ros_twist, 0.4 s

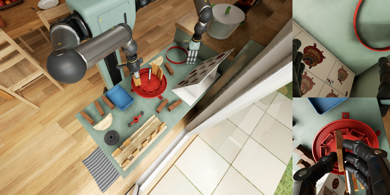R 322 -46 223, 1 9 -100, -91 42 3, 7, tips 0 -13 145, 23 10 147, 0 11 147, -23 11 147. L 425 421 135, 0 1 -100, -67 74 0, 126, tips 0 76 145, 23 -74 147, 0 -74 147, -23 -74 147. Base. Camera 722 -365 912, -31 33 -89, 70 71 2

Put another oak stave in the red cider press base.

right_twist: {linear: {x: -0.114, y: 0.245, z: 0.005}, angular: {x: 0.09, y: 0.01, z: -0.35}}
right_gripper: {position: 0.000}
right_thumb: {thumb_x: 0.000, thumb_y: 0.000, thumb_z: 0.000}
right_index: {index_x: 0.000, index_y: 0.000, index_z: 0.000}
right_middle: {middle_x: 0.000, middle_y: 0.000, middle_z: 0.000}
right_ring: {ring_x: 0.000, ring_y: 0.000, ring_z: 0.000}
left_twist: {linear: {x: 0.000, y: 0.001, z: 0.000}, angular: {x: 0.00, y: 0.00, z: 0.00}}
left_gripper: {position: 0.126}
left_thumb: {thumb_x: 0.000, thumb_y: 0.000, thumb_z: 0.000}
left_index: {index_x: 0.000, index_y: 0.000, index_z: 0.000}
left_middle: {middle_x: 0.000, middle_y: 0.000, middle_z: 0.000}
left_ring: {ring_x: 0.000, ring_y: 0.000, ring_z: 0.000}
cmd_vel: {linear: {x: 0.000, y: 0.000}, angular: {z: 0.000}}
